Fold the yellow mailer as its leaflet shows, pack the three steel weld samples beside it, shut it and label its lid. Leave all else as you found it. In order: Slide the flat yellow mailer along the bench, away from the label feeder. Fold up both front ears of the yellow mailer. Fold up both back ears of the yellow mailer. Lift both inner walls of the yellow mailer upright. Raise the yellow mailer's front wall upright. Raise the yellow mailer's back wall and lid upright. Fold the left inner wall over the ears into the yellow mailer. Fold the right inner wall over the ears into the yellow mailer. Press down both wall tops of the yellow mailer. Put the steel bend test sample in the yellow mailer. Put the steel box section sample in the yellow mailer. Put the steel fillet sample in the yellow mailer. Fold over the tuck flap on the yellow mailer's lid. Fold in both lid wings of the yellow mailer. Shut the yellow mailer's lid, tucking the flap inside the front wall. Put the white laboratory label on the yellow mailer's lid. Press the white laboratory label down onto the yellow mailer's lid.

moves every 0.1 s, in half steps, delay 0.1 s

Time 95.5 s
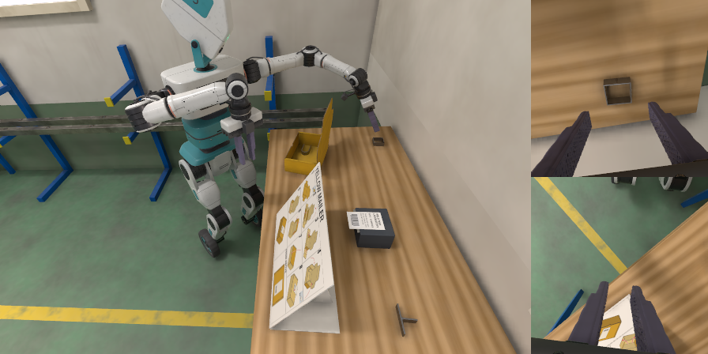C540 R473643442500600500579500561030e400592438 L622681544543590494512501599078e547612608

L500526500
L500510500500502498500
hold
hold
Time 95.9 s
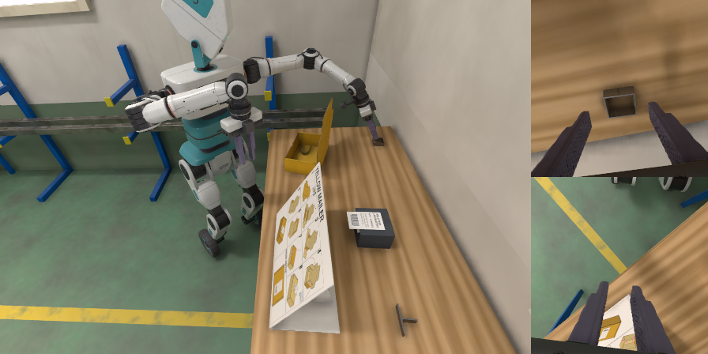C540 R473643442500600500579500561030e400592438 L623689544545589493515500599078e547613607

L506516501
L514534501
L521546499
L521548497500502502500
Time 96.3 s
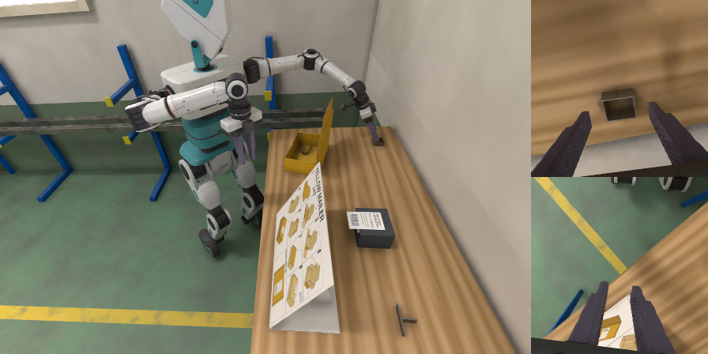C540 R473643442500600500579500561030e400592438 L624692544545589493516500599078e548614606

L517536498
L511522499
hold
hold
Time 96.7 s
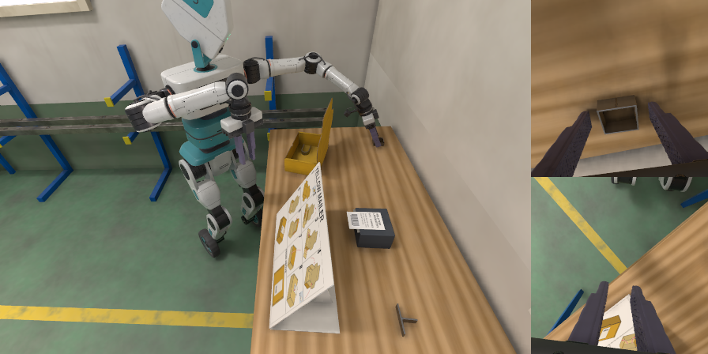C540 R473643442500600500579500561030e400592438 L628700544544589492516500599078e549617601

hold
L502500500500500498460
L502500500500500500460
L500500500500500500460
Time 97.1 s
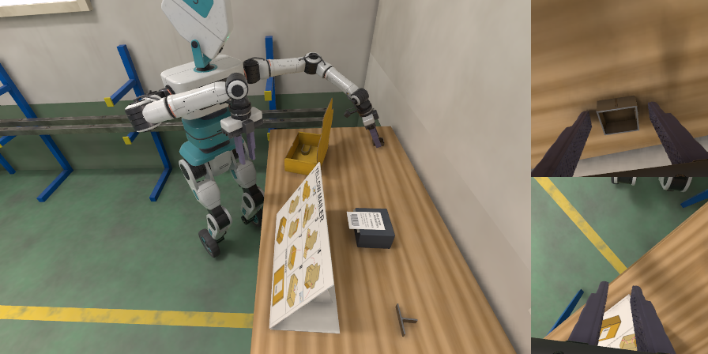C540 R473643442500600500579500561030e400592438 L628701544545589492517500599078e549617601

L500500500500500500460
L500500500500500500460
L500500500500500500490
L500496500500500500490
L500478500500500500490
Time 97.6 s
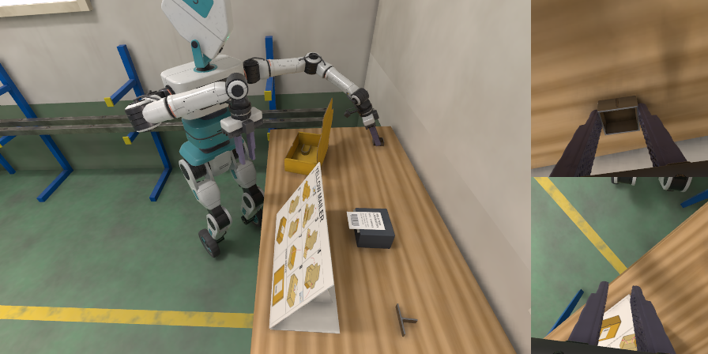C540 R473643442500600500579500561030e400592438 L628701544545589492516500599049e549617601

L500458500
L498468500
L500488500
hold
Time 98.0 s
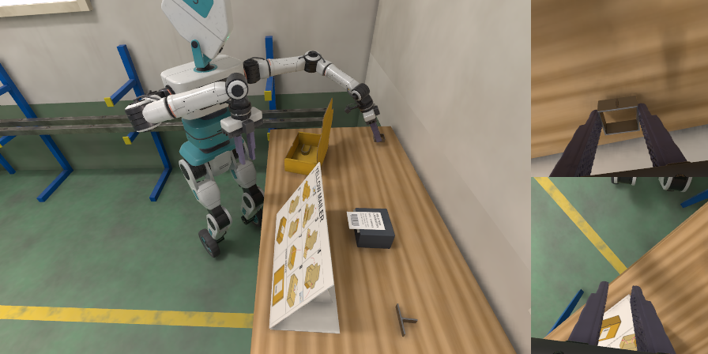C540 R473643442500600500579500561030e400592438 L628695544545589492516500599049e548616602

hold
hold
hold
L480466497500500506500e499482504
L458430494502500515500
